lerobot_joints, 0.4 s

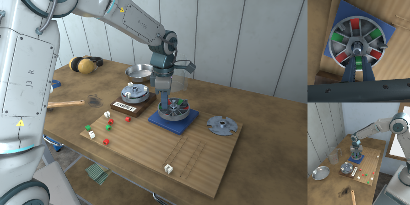R joints -25 28 -14 100 8 53 55, 551 131 937, 0 0 -100, -73 -69 0, 13. Torso joints 474. Camera 157 -335 1371, 49 66 -57, 78 -63 -6
{"j1.pos": -25.3, "j2.pos": 28.0, "j3.pos": -13.6, "j4.pos": 100.2, "j5.pos": 7.9, "j6.pos": 52.9, "j7.pos": 54.9, "grip.pos": 12, "t1.pos": 474.3}

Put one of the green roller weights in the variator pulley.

{"j1.pos": -25.2, "j2.pos": 28.2, "j3.pos": -13.5, "j4.pos": 100.4, "j5.pos": 8.0, "j6.pos": 52.3, "j7.pos": 54.8, "grip.pos": 25, "t1.pos": 474.2}
